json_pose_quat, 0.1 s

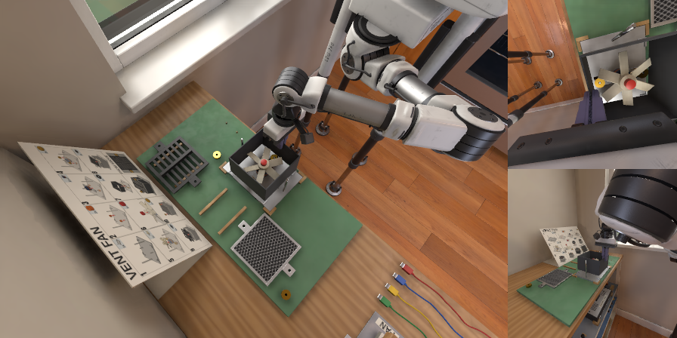R 567 -6 933, 3 5 -100, 100 2 4, 2. Base. Camera 896 201 1625, -29 -27 -92, -71 70 2
{"arm": {"position": [0.567, -0.006, 0.933], "rotation": [0.004, -0.698, -0.716, -0.029], "gripper": 0.002}, "base": [0.000, 0.000, 0.000]}

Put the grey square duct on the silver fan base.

{"arm": {"position": [0.567, -0.007, 0.930], "rotation": [0.003, -0.698, -0.716, -0.033], "gripper": 0.000}}
